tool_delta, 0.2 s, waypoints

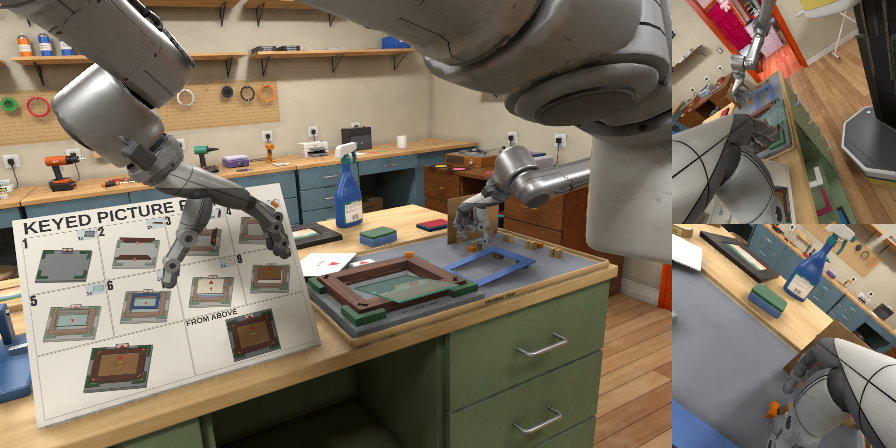R 325 373 1105, -1 100 2, -51 -3 86, 16, tips 16 28 122, 18 73 124, 6 47 80, -11 44 71. L -149 198 542, 0 100 0, -79 0 -61, 104, tips 7 24 126, 25 -126 126, 7 -127 126, -12 -127 123. Base. Camera 1266, -2 26 96, 100 7 0

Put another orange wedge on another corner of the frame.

R501500513500500501501t500500500i500500500m500500500r500500499 L500500500500500500499t500501500i501500499m500500500r500499500 B500500500
